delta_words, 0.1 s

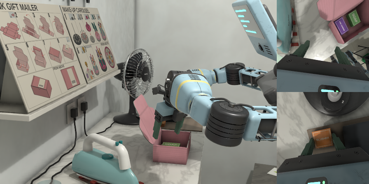R 121 533 1863, -33 94 6, 19 0 98, 57. L 105 402 1265, -15 94 30, 84 -3 54, 85. Base. Camera 558, 0 20 98, 100 -1 0

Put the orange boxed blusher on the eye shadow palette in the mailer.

R up 4 close 2 L right 0 B500500500
